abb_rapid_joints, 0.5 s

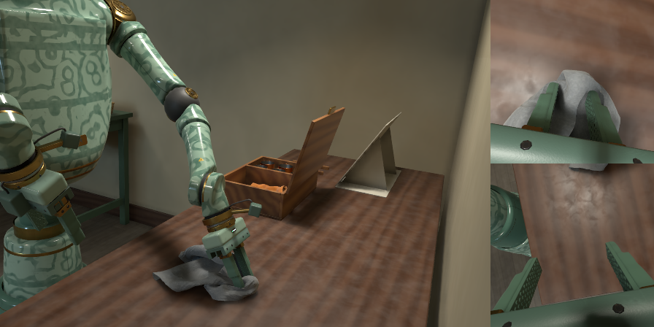R joints 63 68 -86 116 108 -65 -30, 354 -236 197, -1 44 -90, 100 -1 -2, 78. L joints 53 2 -88 44 46 -54 -100, 567 51 26, 49 -1 -87, 0 -100 1, 34. Torso joints 482. Base. Camera 903 -681 516, -41 87 -28, 89 45 7
T_ROB_R: MoveAbsJ [63.1,67.9,-86.5,115.6,107.9,-65.4,-30.1], vmax, fine, tool0;
T_ROB_R: g_MoveTo 78.4;
T_ROB_L: MoveAbsJ [53.4,2.3,-87.7,44.2,45.7,-54.3,-100.1], vmax, fine, tool0;
T_ROB_L: g_MoveTo 34.0;
Set_torso [481.8];
Set_base [0.0,0.0,0.0];

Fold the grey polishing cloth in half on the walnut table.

T_ROB_L: MoveAbsJ [54.2,10.6,-85.8,64.4,47.6,-68.5,-90.7], vmax, fine, tool0;
T_ROB_L: g_MoveTo 39.0;
